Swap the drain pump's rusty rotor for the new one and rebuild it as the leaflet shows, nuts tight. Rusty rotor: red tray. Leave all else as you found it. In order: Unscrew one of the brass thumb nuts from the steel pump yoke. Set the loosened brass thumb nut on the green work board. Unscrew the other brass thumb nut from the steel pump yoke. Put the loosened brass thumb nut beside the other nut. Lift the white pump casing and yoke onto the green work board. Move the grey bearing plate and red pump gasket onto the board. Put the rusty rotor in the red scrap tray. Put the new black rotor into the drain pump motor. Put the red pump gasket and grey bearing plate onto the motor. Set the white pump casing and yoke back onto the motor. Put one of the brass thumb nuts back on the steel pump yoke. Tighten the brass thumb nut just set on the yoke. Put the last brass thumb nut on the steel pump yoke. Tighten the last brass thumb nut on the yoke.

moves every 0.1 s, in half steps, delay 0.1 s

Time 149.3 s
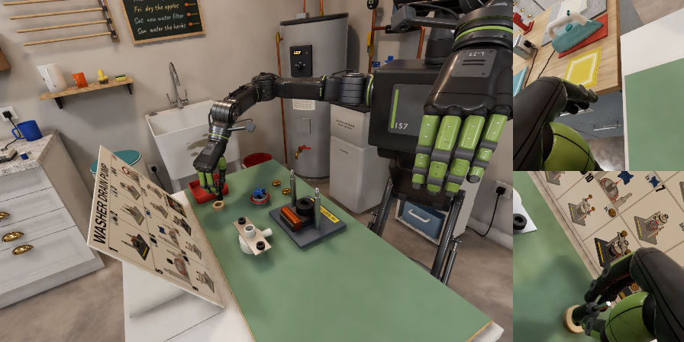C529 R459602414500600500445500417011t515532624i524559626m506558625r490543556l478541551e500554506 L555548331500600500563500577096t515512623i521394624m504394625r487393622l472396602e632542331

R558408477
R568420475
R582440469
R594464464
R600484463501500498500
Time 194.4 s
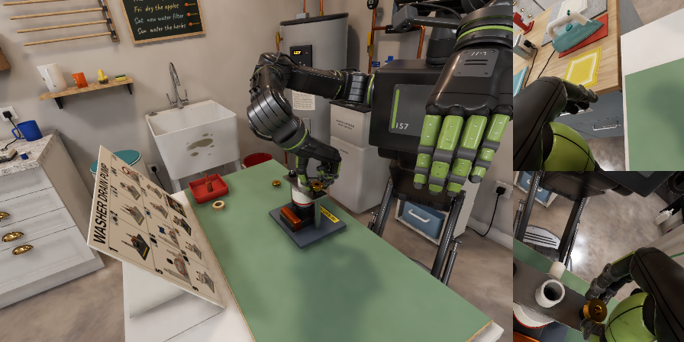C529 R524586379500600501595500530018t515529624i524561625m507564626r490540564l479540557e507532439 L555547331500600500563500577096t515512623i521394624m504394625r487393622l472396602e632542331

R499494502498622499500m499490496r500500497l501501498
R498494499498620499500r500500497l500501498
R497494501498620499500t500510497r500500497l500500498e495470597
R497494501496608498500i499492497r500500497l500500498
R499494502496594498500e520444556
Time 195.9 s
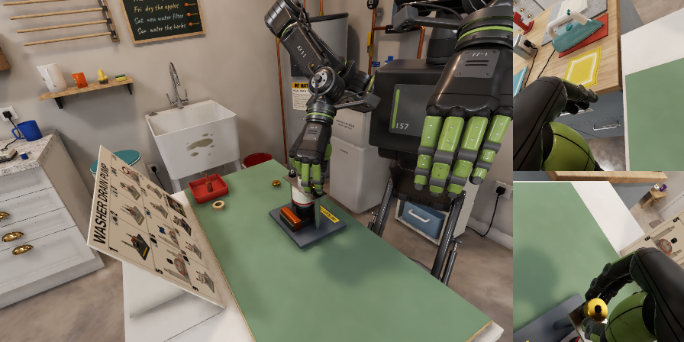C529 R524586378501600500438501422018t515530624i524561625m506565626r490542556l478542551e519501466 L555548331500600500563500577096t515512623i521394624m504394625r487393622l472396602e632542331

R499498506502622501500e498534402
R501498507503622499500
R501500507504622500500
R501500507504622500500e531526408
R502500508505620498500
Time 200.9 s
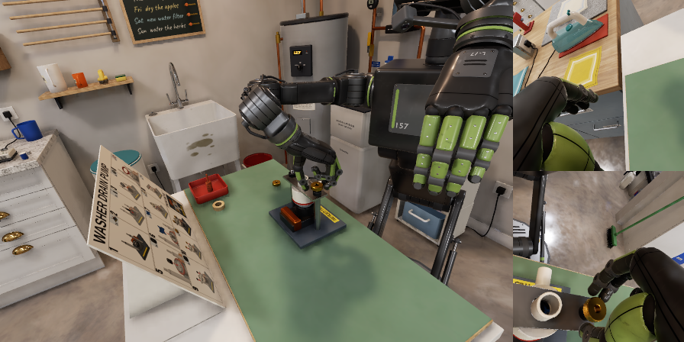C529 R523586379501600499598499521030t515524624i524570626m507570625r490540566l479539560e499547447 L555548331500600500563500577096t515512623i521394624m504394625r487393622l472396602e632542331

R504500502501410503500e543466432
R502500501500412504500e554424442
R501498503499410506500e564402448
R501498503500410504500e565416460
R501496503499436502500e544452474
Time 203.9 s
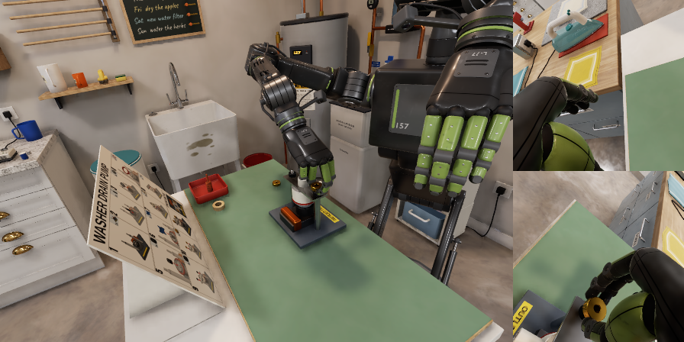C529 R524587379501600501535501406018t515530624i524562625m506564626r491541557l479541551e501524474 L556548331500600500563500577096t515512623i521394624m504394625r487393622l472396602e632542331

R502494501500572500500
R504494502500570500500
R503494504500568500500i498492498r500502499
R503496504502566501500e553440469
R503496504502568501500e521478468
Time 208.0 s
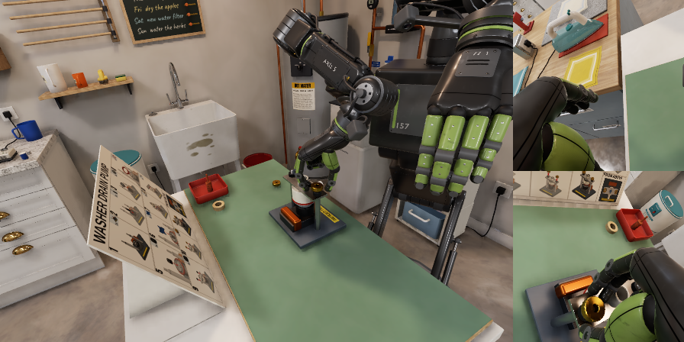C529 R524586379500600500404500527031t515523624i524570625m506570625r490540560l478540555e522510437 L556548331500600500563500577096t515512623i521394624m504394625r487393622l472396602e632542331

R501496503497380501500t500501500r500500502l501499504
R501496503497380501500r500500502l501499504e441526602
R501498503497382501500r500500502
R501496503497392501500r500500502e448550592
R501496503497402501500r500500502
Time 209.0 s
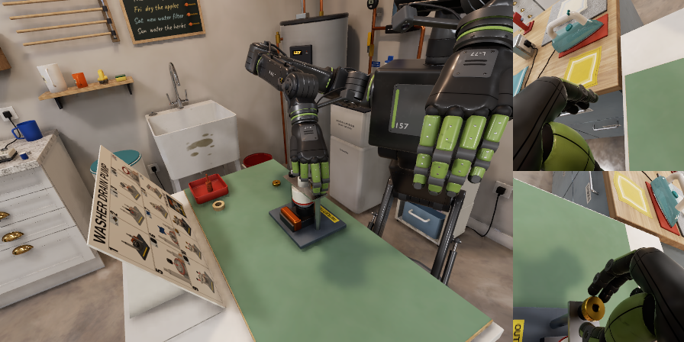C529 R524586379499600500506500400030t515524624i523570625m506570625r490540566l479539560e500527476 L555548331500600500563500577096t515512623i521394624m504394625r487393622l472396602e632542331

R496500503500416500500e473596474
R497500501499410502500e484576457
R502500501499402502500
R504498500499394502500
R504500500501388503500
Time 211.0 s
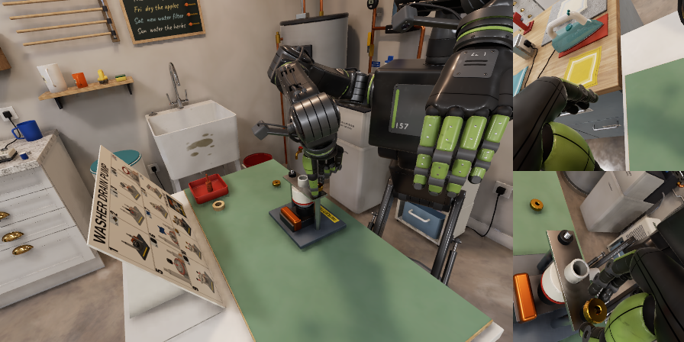C529 R523586379500600501530499596030t515524624i523570625m506570625r490540566l479539560e517528427 L555548331500600500563500577096t515512623i521394624m504394625r487393622l472396602e632542331

R501498503500502500500t500504500i500495500m500495500
R501498503500504500500t500504500i500495500m500495500
R501498503500506500500t500501500i500495500m500495500
R501498503500506500500t500499500i500495500m500495500
R501498503500506500500i500495500m500497500
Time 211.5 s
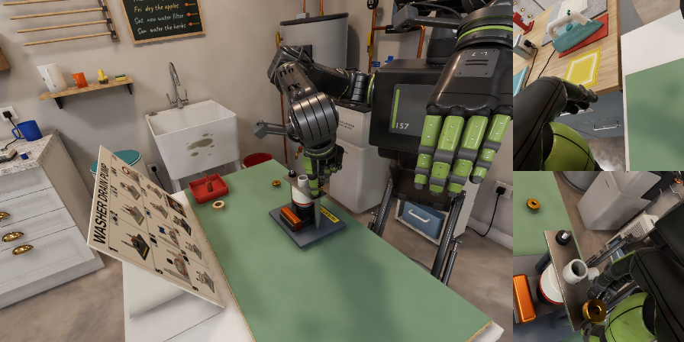C529 R524586379500600501533499595022t515526624i523564625m506564626r490540566l479539560e517528427 L556548331500600500563500577096t515512623i521394624m504394625r487393622l472396602e632542331

R501498503500508500500i500494500m500500499
R502498501498524499500t500503500i500499500m500497499
R502498501498544499500t501509498i499497498m500495498r500500499l500501499e490502510
R500500500500572500500t501511498i499496498m500493498r500500497l501500497
R500498500500600500500i499495498l501500497
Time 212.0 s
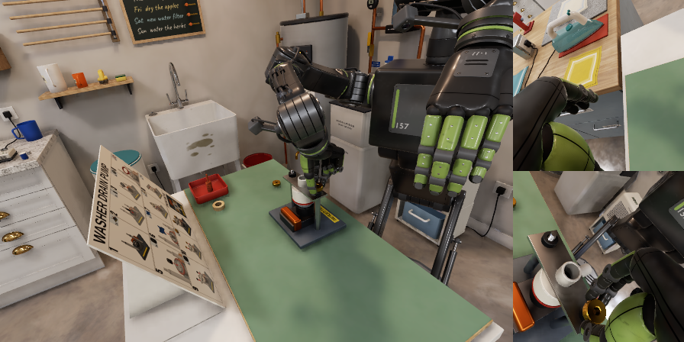C529 R524586379500600500562500578019t515528624i524561625m507563626r490540565l479539558e514529430 L556548331500600500563500577096t515512623i521394624m504394625r487393622l472396602e632542331

R499498502498616499500t501509498i499494498m499493497r500500497l501500497e440528574
R499496502499622497500t501510497i499493498m499491497r500500497l500500497e430546596
R499496502499622497500t501512497r500500497e436550606
R497494501499622497500r500500497l500500498
R497494501498622499500m500490496r500501497l500501498
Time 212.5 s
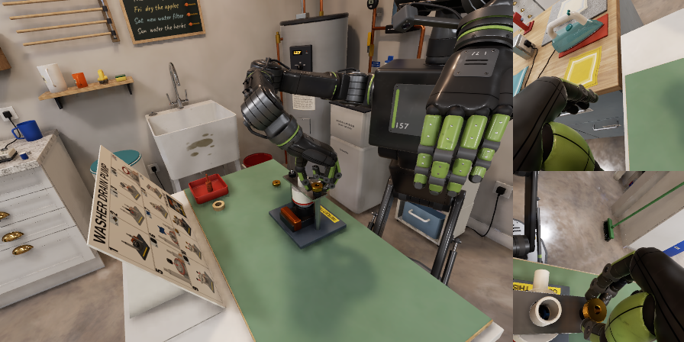C529 R524586379500600501600501492018t515529624i524561626m506563626r490540560l479539554e501536449 L555548331500600500563500577096t515512623i521394624m504394625r487393622l472396602e632542331

R497494501498622499500i498492497l500501498e490472603
R499494502496610498500t500510497r500501498
R499494502496596498500e514450562
R499494502498588499500r499501499l500501499
R499494502498580499500
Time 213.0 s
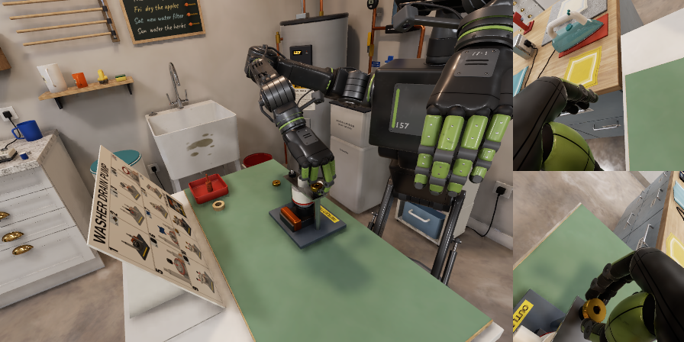C529 R524587379500600501547501411018t515529624i524561625m507563626r490541557l479540552e499529472 L556548331500600500563500577096t515512623i521394624m504394625r487393622l472396602e632542331

R501494503498572499500e546418507
R503494504500568500500r500501499l500501499
R502494505502568501500e562416477
R502496505502566501500e543448475
R502496505502566501500e519480474
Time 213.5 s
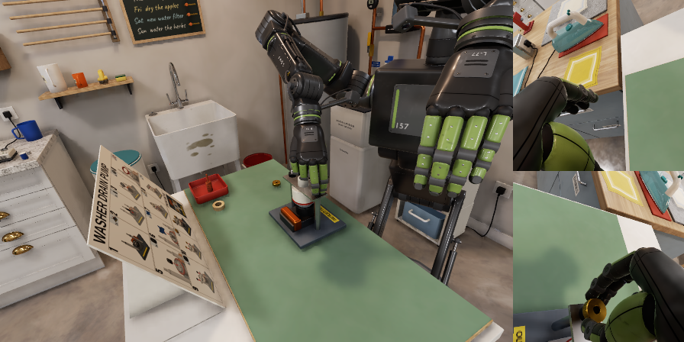C529 R524587379501600500482501402018t515529624i524561625m507563626r490542556l478542551e511508472 L555548331500600500563500577096t515512623i521394624m504394625r487393622l472396602e632542331

R502496505502566501500e501500469
R502498505502582501500e491516450
R501498507503604499500t502511497i499493498m499489495r500501500e500516423
R502498505503618499500
R503500506504620500500
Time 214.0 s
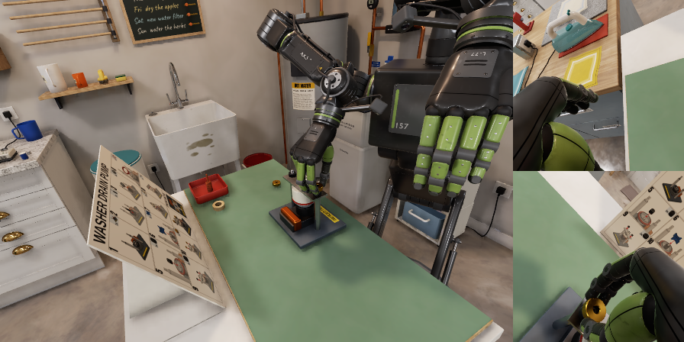C529 R523586378501600500417501444018t516529624i524561625m507563626r490543556l478542551e513508461 L555548331500600500563500577096t515512623i521394624m504394625r487393622l472396602e632542331

R503500506504622502500
R502500505502622501500t499511497
R502500505503622499500e528532413
R502500505504622497500
R502500505504620497500
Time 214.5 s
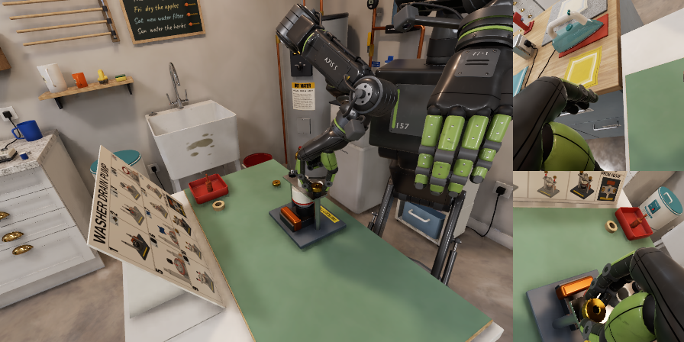C529 R523586379500600499420501560018t516528624i524561625m507562625r490543556l478542551e525510433 L556548331500600500563500577096t515512623i521394624m504394625r487393622l472396602e632542331

R503500504503618499500
R504498505503584499500
R503498504501536498500
hold
Rt499513497i499495499m499492497
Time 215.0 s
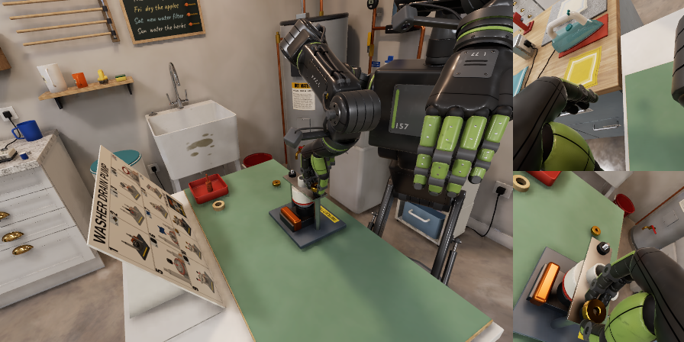C529 R523586379500600501468500595018t516528624i524560625m507562625r490543556l478542551e526516426 L555548331500600500563500577096t515512623i521394624m504394625r487393622l472396602e632542331

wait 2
R504500502
hold
Rt499507498i499497499m500495498
R504500502500494500500t500501500i500499500m500499500e506496497
R504500502500480500500t500498500i500502500m500502500
R504498502499456502500t500496500i500504500m500504500
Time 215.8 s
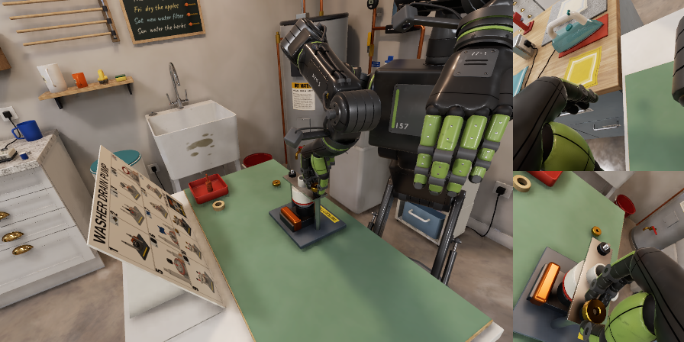C529 R523586379500600501466499594020t516527625i524560626m506562625r490543556l478542551e526515426 L555547331500600500563500577096t515512623i521394624m504394625r487393622l472396602e632542331

R504500502499428502500t499495500i500509500m500507500r500499502l500499501
R501498503497400501500t499496500i499509500r500498503l500498504
R501496503497384501500t499500500i500505500m500503500r500497504l501497504e482470554
R500496504499380502500t500502500r500499506l501499505
R503496504499380502500i500499500r500499505
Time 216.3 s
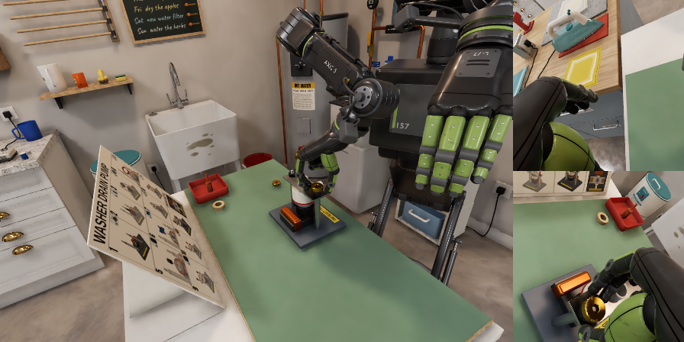C529 R524586379500600500408500540032t515522625i524570626m506569625r490540560l478539555e524510434 L556548331500600500563500577096t515512623i521394624m504394625r487393622l472396602e632542331

R501498503499378502500r500500504l500500503e448502588
R501496503499378502500
R501496503497380501500r500500502l500500502e438532603
R501496503497386501500
R501496503497396501500
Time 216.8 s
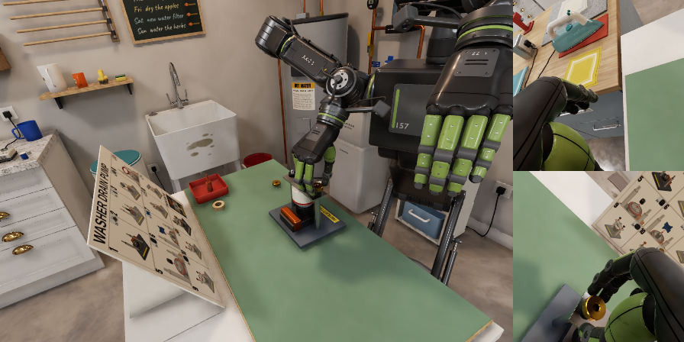C529 R524586379500600501424501435030t515524625i524569626m506569625r490540566l478539559e511512458 L555547331500600500563500577096t515512623i521394624m504394625r487393622l472396602e632542331

R499496502497406501500e462552570
R500496500497414501500
R500496500497420501500
R498498499497424501500e470570518
R498498499499422502500e465590502
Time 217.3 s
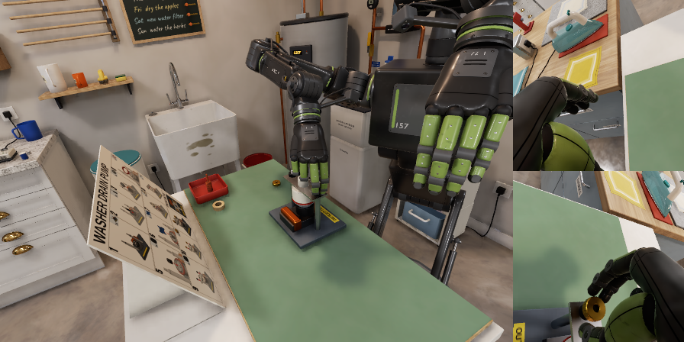C529 R524586379500600500498500400030t515524625i524569626m506569625r490540566l478539559e501525475 L555547331500600500563500577096t515512623i521394624m504394625r487393622l472396602e632542331

R497500501501418503500e468598483
R497498501499414502500e478592465
R499500502500404500500e487582443
R502500501501392503500
R504500500501384503500
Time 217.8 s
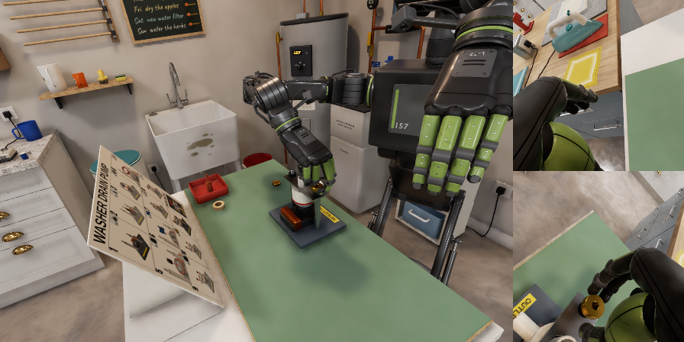C529 R523586379500600501572500431030t515524625i524570626m506569625r490540566l478539559e494548469 L555548331500600500563500577096t515512623i521394624m504394625r487393622l472396602e632542331

R504500500499380502500
R504500500499378502500e532496390
R504500500500380504500
R504496500500392504500e544474406
R504498500501406503500e543458428
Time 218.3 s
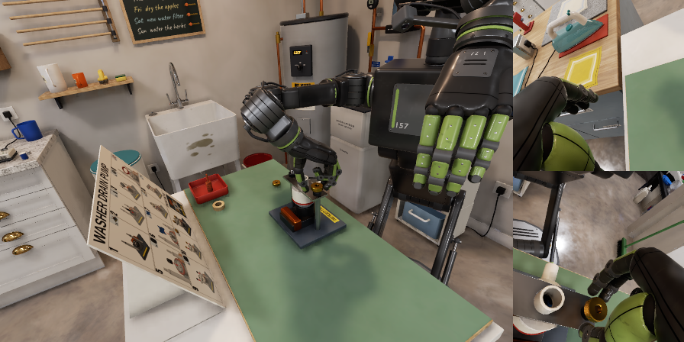C529 R524586379501600500595499532030t515524625i524570626m506569625r490540566l478539559e500551443 L555548331500600500563500577096t515512623i521394624m504394625r487393622l472396602e632542331

R504498502500416504500e545426445
R502498501500414504500e558402452
R499498502498408504500e566402454
R502498501499418502500e556432467
R501498503500454500500
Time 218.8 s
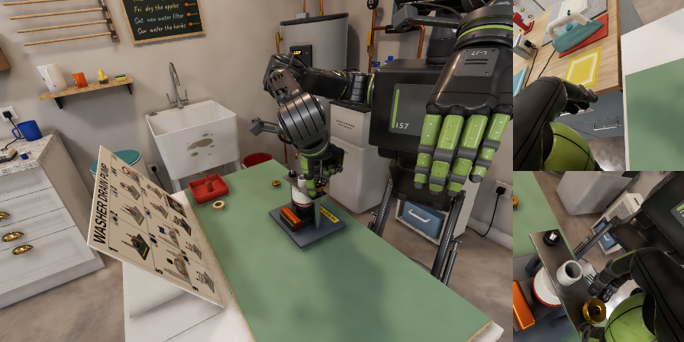C529 R524586379500600500541500591030t515524625i524570626m506569625r490540566l478539559e513532429 L556547331500600500563500577096t515512623i521394624m504394625r487393622l472396602e632542331

hold
hold
hold
hold
R504498502499502502500t500504500i500495500m500496500
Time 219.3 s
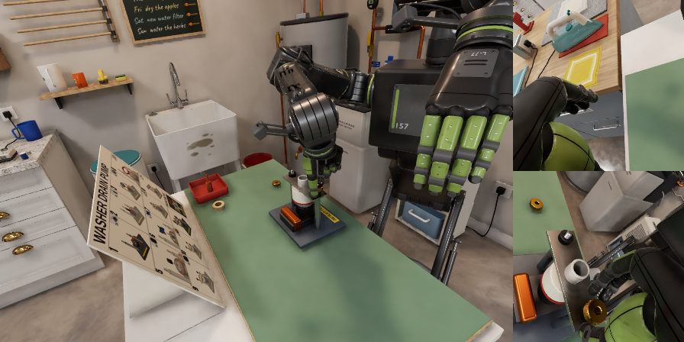C529 R523586379501600500530500595030t515524625i524570626m506569625r490540566l478539559e517528427 L555548331500600500563500577096t515512623i521394624m504394625r487393622l472396602e632542331

R501498503499504502500t500505500i500494500m500495500
R499498502500506500500t500505500i500494500m500495500
R499498502500506500500t500500499i500493500m500495500
R501498503500506500500t500499500i500493500m500498500
R501498503500506500500t500502499i500498499
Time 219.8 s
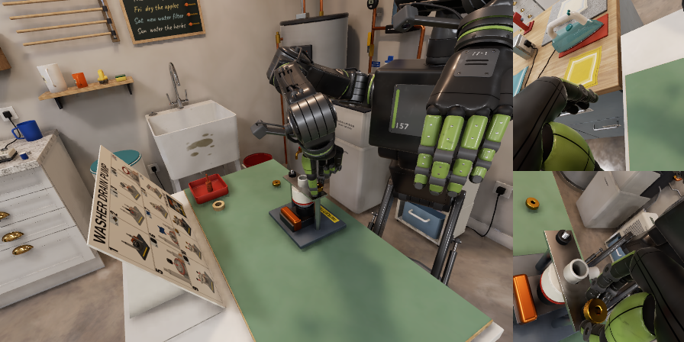C529 R523586379500600500534500594021t515527624i524562626m506564626r490540566l478539559e516528427 L556548331500600500563500577096t515512623i521394624m504394625r487393622l472396602e632542331

R501498503500506500500t501514497i499494497m500494497r500500499l501500499
R501498503500512500500t502524492i498489495m499489495r500500497l501500497
R501498503500528500500t502523493e495500504
R501498503500550500500r500500497l501500497
R503496504500576500500t502520494r500500497
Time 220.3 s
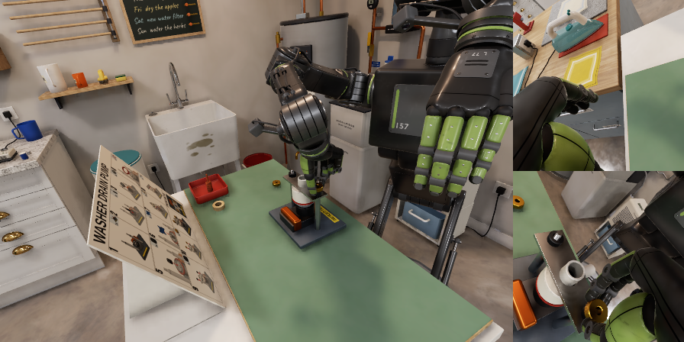C529 R523586379500600501549500587017t515530624i524560625m506563625r490540563l479539557e515529428 L555548331500600500563500577096t515512623i521394624m504394625r487393622l472396602e632542331

R503496504499598497500r500500497l500500498
R501496503499606497500r500500497l500500498e446526571
R502496501499608497500t503523492i497489496m500488495r500500497l500500498e439542583
R502496501499608497500t504526490i497487495m500486493l500501498e444548592
R500494500498608499500t504529489i497485495m500484493r500501498l500501498
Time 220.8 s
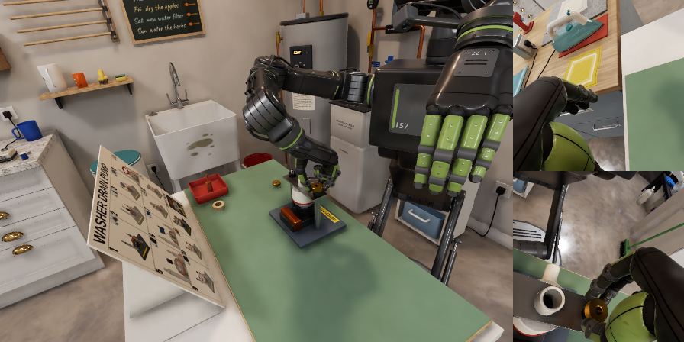C529 R524587380500600501599500514016t514530624i524560625m506564625r490540559l479539553e504534444 L555547331500600500563500577096t515512623i521394624m504394625r487393622l472396602e632542331

R500494500498608499500t504528489i498485494
R500494500498608499500i497484494l500501499
R500494500498606499500m499483492r499501499e499468581
R500494500498600499500
R500492500498590499500e520442547
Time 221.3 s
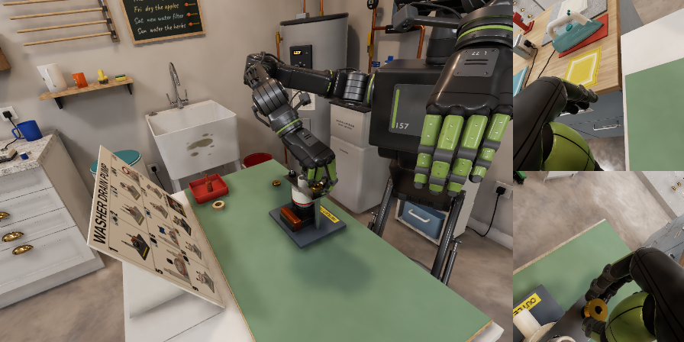C529 R524587379500600501567501425016t515531624i524560625m507564626r490541557l478541551e498533468 L556547331500600500563500577096t515512623i521394624m504394625r487393622l472396602e632542331

R500492500498580499500m498483492r500501499l500501500e531432528
R500494500500574500500e540422510
R502494501500572500500
R502494501499568502500
R501494503502566501500e553430474
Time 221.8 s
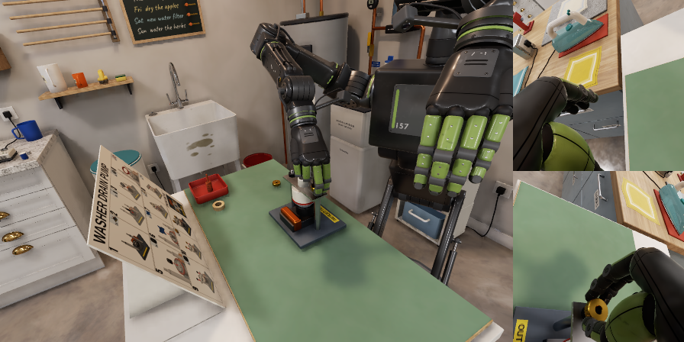C529 R524587379501600500493500400016t514531624i523560625m506564625r490542556l478542551e510511473 L555548331500600500563500577096t515512623i521394624m504394625r487393622l472396602e632542331

R501496503502560501500e529464475
R501496503502550501500e505494478
R500496504501546503500e493510478
R500496504502544501500e490516476
R500496504502542501500e489518474
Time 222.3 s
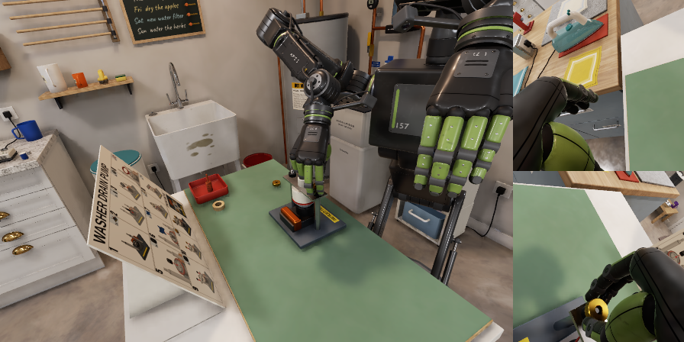C529 R524587378500600500452500412016t514531624i523560626m506564625r490542556l478542551e512507469 L555548331500600500563500577096t515512623i521394624m504394625r487393622l472396602e632542331

R500496504502542501500e489520469
R499496506502542501500e491518466
R499496506502542501500
R499498506502544501500
R501498507502544501500
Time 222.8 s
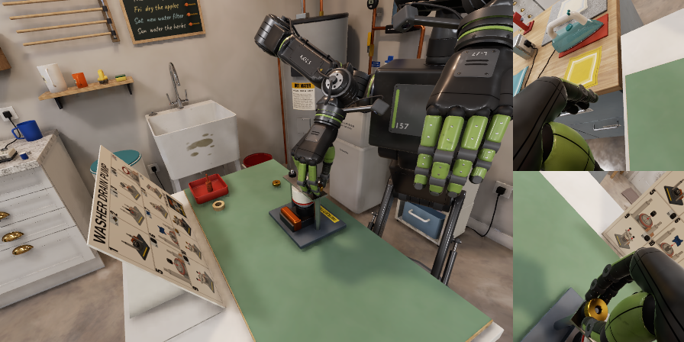C529 R524587378500600499422500437016t515531624i524560626m506564625r490542556l478542551e511511461 L555548331500600500563500577096t515512623i521394624m504394625r487393622l472396602e632542331

R501498507503544499500
R501498507503544499500
R501498507503542499500
R501498507503542499500
R501498507503544499500e526492460
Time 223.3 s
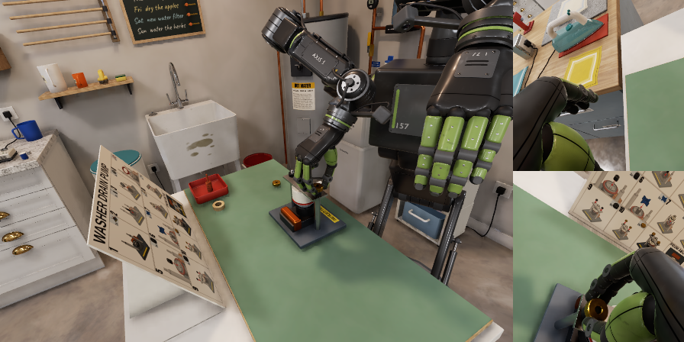C529 R524586378501600499404500471016t514531624i524560626m506564625r490542556l478542551e516508451 L556548331500600500563500577096t515512623i521394624m504394625r487393622l472396602e632542331

R501498507504544502500
R501498507504534502500
R502498510503524499500
R502498510503518499500t507527489i498486494m499482491r500501499
R502498510503514499500
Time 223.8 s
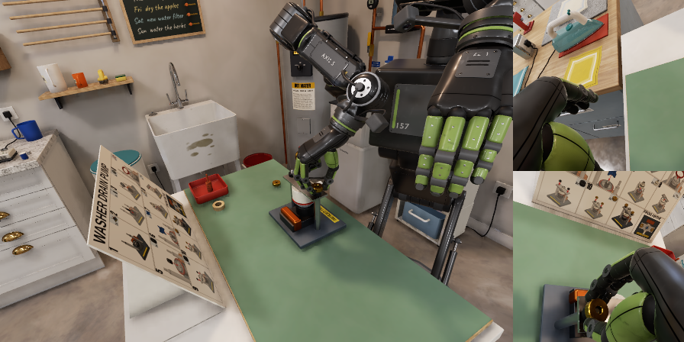C529 R524586378500600499400500502016t512531624i524559625m507565626r490542556l478542551e521506444 L556548331500600500563500577096t515512623i521394624m504394625r487393622l472396602e632542331

R502498510503514499500
R502498508503516499500
R501498503500496500500t508528488
hold
R502496505
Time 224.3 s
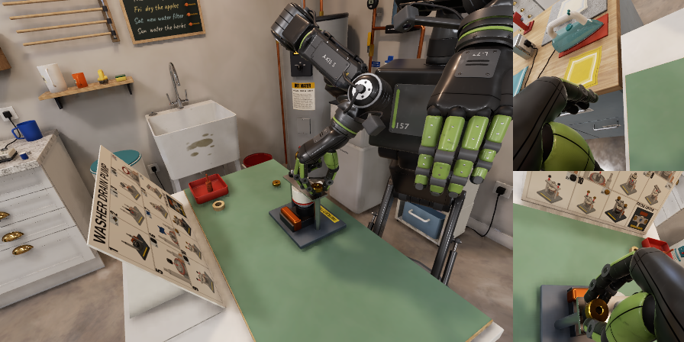C529 R523586378500600499400500506015t513531624i525558625m507564625r490543556l478542551e522507442 L556548331500600500563500577096t515512623i521394624m504394625r487393622l472396602e632542331

hold
hold
R502496505502516501500
R501496507503532499500
R501496507503538499500t509528488i496488495
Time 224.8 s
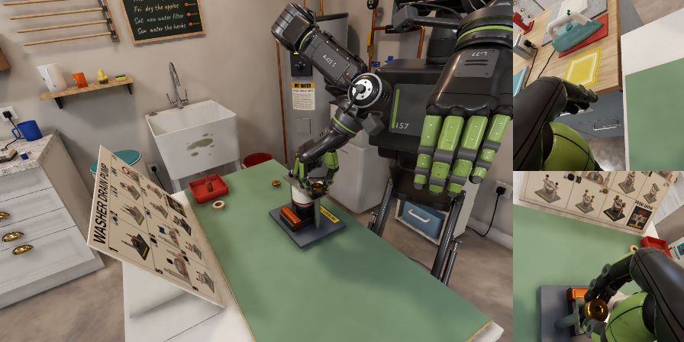C529 R523586378500600499401500513016t513531624i525559625m507564625r490543556l478542551e522507441 L555548331500600500563500577096t515512623i521394624m504394625r487393622l472396602e632542331

R501496507503536499500
R502496508502524501500
hold
hold
R502498505500500500500
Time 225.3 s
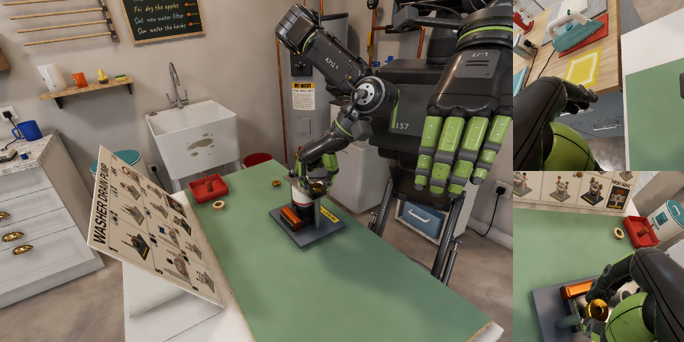C529 R523586378499600500405499532016t514531624i523559625m507564625r490543556l478542551e524508437 L556548331500600500563500577096t515512623i521394624m504394625r487393622l472396602e632542331

hold
hold
hold
R501496507503500499500t507525491i498490496m498484493
R502496510t503511497i499496498m499493497
Rt500499500i500501500m500501500
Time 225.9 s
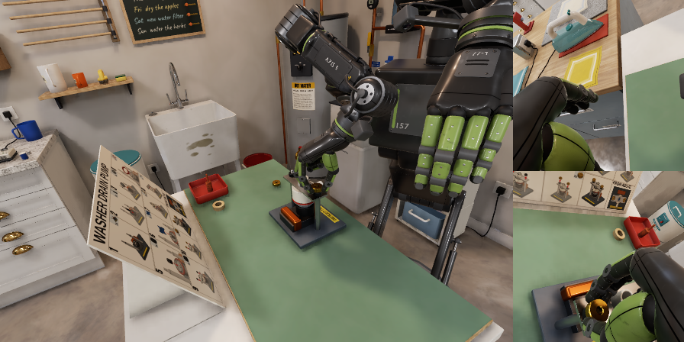C529 R523586378499600500405500531016t514531624i523559625m506564625r490543556l478542551e524508437 L556548331500600500563500577096t515512623i521394624m504394625r487393622l472396602e632542331

R502494510501504498500t500497500i500503500m501503500
R501478512t500496500i500504500m501504500
R498464517500498500500t500490500i500513500m500511500r500499504l501498502
R492462532500482500500t501490500i500514500m500507500r500499503l500499503
R484472546502464501500t501494500i500509500r500498506l501498505
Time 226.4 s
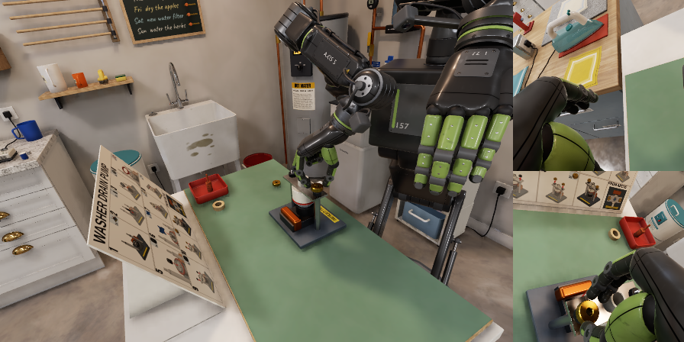C529 R523582380500600500405500532029t514524624i524566625m507571625r490543556l478542552e524506440 L556547331500600500563500577096t515512623i521394624m504394625r487393622l472396602e632542331

R482484550499438502500t500499500i500502500r500499504l500499504
R483492548499414502500e449510616
R485496549499398502500i500499500m499500500r500500502l500500502e443530635
R484496551499392502500r500500502e439558651
R485496549499398502500r500500502l500500502e447580646
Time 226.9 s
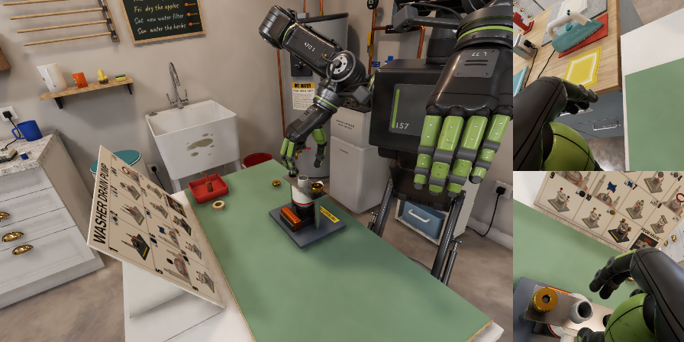C529 R519579392500600500405500469041t515519624i524575625m507575625r490541563l478540557e512508467 L556548331500600500563500577096t515512623i521394624m504394625r487393622l472396602e632542331

R485498544499402502500r500500502e461592631
R488498539499408502500l501500501e476592612
R489496537499414502500e484598589
R486496538498416504500r500499501e490596570
R483498548498420504500e498584558
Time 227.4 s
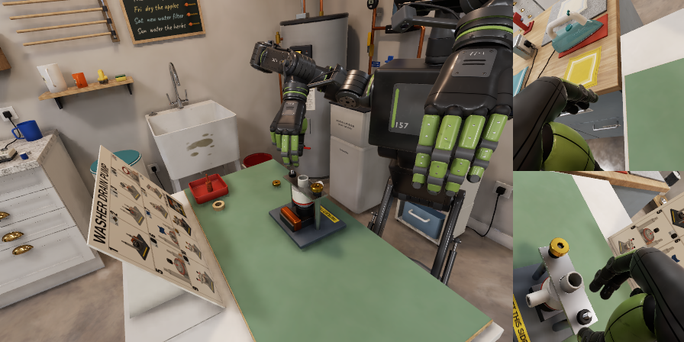C529 R515579403501600500464501407040t515519624i524575625m506575625r490541565l479540559e503531500 L555548331500600500563500577096t515512623i521394624m504394625r487393622l472396602e632542331

R481498556501422503500e503566545
R478498563501420503500e506552535
R473502576501420503500e511536531
R472512587501422503500
R475534580501434503500
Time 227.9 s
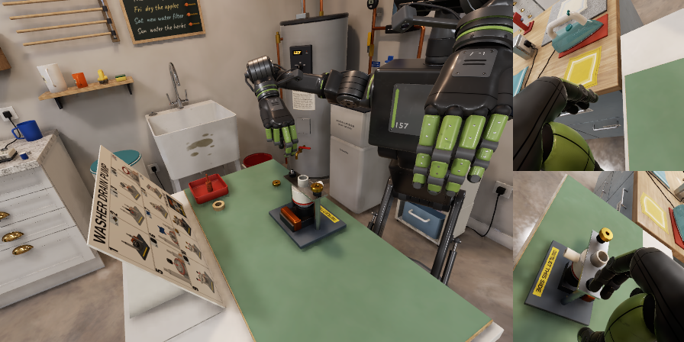C529 R509579419500600500537500407040t515519624i524575625m506575625r490540566l479540559e504548513 L555548331500600500563500577096t515512623i521394624m504394625r487393622l472396602e632542331

R479562564502452501500
R484586546504466502500
R489598533502478501500
R493598526502484501500
R494588524502486501500
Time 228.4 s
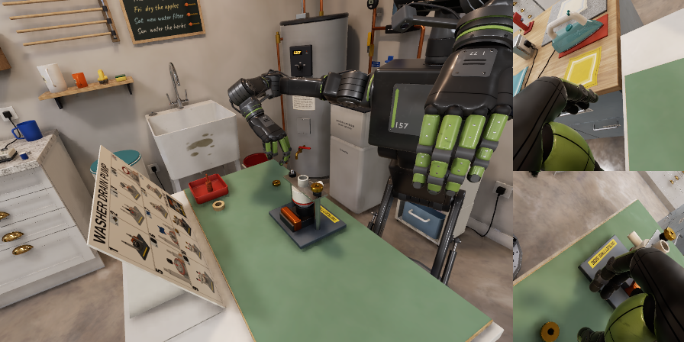C529 R503597435500600500572500430040t515519624i524575625m506575625r490540566l479540559e507557519 L555547331500600500563500577096t515512623i521394624m504394625r487393622l472396602e632542331

R497568519502490501500
R498544512499494502500
R501520507
hold
hold
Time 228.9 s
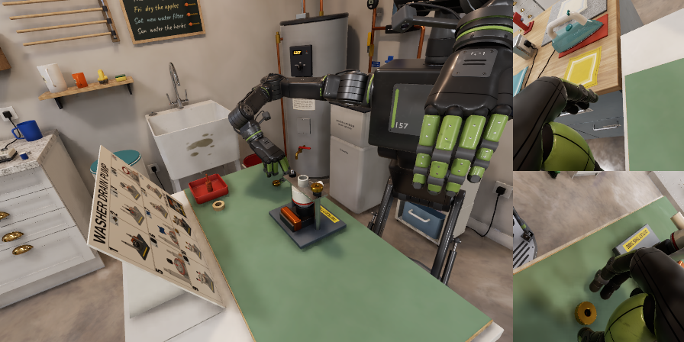C529 R502613439500600500577500436040t515519624i524575625m506575625r490540566l479540559e508559521 L555548331500600500563500577096t515512623i521394624m504394625r487393622l472396602e632542331

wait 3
R503496499
R502496496
hold
hold
R504500502m500499500
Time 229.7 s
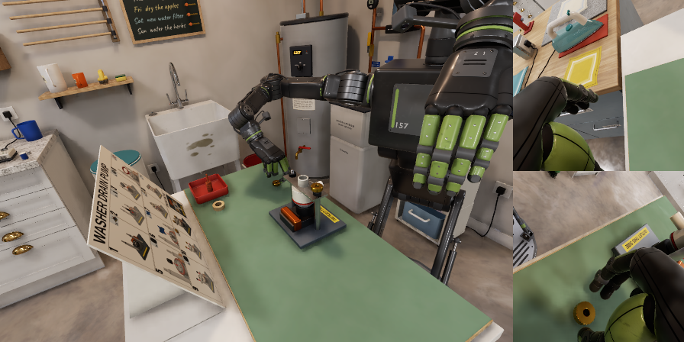C529 R501613439500600500577500436040t515519624i524575625m506575625r490540566l479540559e508559520 L555548331500600500563500577096t515512623i521394624m504394625r487393622l472396602e632542331

R502508501t501504500i500499500m500498500
R502518501t501513498i499494499m500494498r500501498l500500499
R500522500t500505500i500498500m500497500r500501500l500499500
R502518501t501513497i500493499m500493498r500500498l500500498
R502508501t500494501i501501501m500502501r500500501l500500501
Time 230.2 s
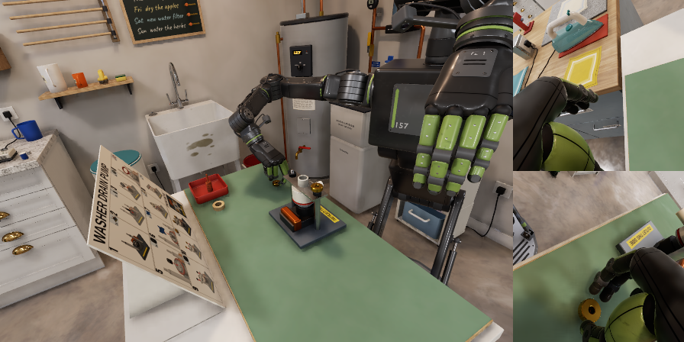C529 R501617439500600500577500436028t515528623i523571625m506570624r490541565l479539559e508559520 L555548331500600500563500577096t515512623i521394624m504394625r487393622l472396602e632542331

Rl500500501
Rt499490502
Rt499496501
Rt500506500i500493500m500494500
Rt500503500i500498500m500499500
